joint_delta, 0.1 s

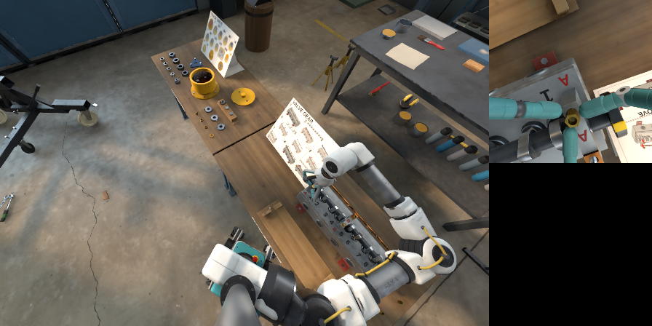R joints 94 45 -81 105 -88 99 -126, 483 -131 170, 0 0 -100, 99 12 0, 20, tips 0 -16 167, 14 8 167, -15 8 167. Torso joints 312. Base. Camera 90 21 1016, 39 21 -90, 46 -89 -1

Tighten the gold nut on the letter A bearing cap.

R500499500500500500501500t500500500i500500500m500500500 B500500500
